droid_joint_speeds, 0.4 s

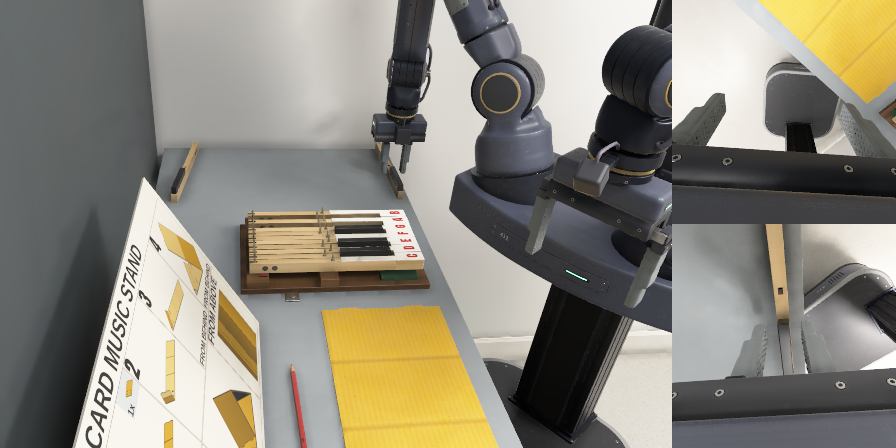R joints 71 18 -22 137 51 9 -15, 55 -441 816, 0 0 -100, -82 57 0, 32. L joints -26 20 -9 99 -17 68 24, 428 145 1057, 0 0 -100, 0 -100 0, 110. Torso joints 530. Base. Camera 1021 337 1444, -60 -59 -54, -73 68 7

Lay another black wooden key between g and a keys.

[0.00, 0.00, 0.00, 0.00, 0.00, 0.00, 0.00, 0.98, 0.00, 0.00, 0.00, 0.00, 0.00, 0.00, 0.00, 0.00, 0.000, 0.000, 0.000, 0.000]
